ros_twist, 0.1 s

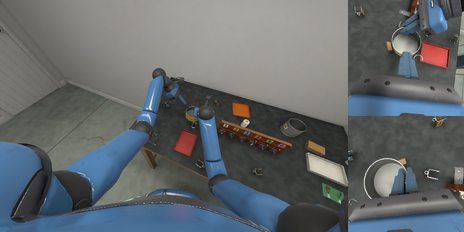R 622 -104 117, 63 -3 -77, -3 -100 1, 7. L 635 13 185, -14 -65 -75, -98 20 0, 0. Base. Camera 104 9 745, 60 7 -80, 12 -99 0

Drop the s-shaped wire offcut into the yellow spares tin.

right_twist: {linear: {x: 0.000, y: 0.000, z: 0.000}, angular: {x: 0.00, y: 0.00, z: 0.00}}
right_gripper: {position: 0.000}
left_twist: {linear: {x: 0.019, y: -0.067, z: -0.013}, angular: {x: 0.00, y: 0.00, z: 0.00}}
left_gripper: {position: 0.000}
cmd_vel: {linear: {x: 0.000, y: 0.000}, angular: {z: 0.00}}
